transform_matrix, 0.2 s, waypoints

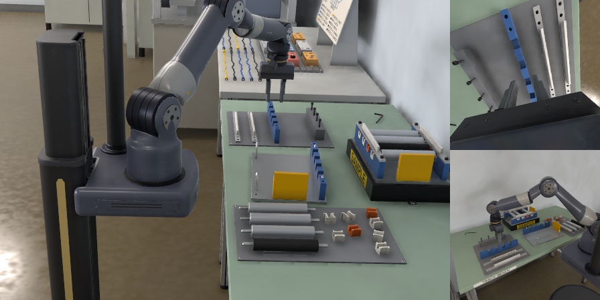R 426 487 108, 0 0 -100, -100 1 0, 34. Base. Camera 181 -1448 756, 4 92 -40, 100 -3 4
matrix: -0.006 -1.000 0.001 0.426 -1.000 0.006 -0.002 0.487 0.002 -0.001 -1.000 0.108; gripper: 0.034
base: 0.000 0.000 0.000

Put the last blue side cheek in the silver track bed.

matrix: -0.006 -1.000 0.001 0.426 -1.000 0.006 -0.003 0.486 0.003 -0.001 -1.000 0.084
